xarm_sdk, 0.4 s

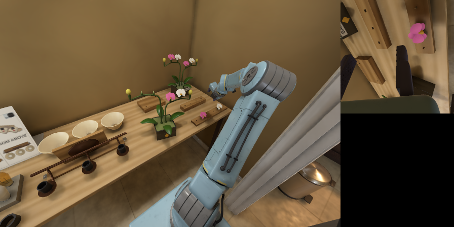R 418 -504 203, 43 -25 -87, -88 10 -46, 61. Camera 9 136 695, 61 -43 -66, -58 -82 0
arm.set_servo_cartesian([418.0, -504.1, 202.6, -151.8, -10.2, -102.1])
arm.set_gripper_position(722)

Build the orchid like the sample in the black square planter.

arm.set_servo_cartesian([406.3, -583.8, 137.2, -151.6, -10.2, -98.7])
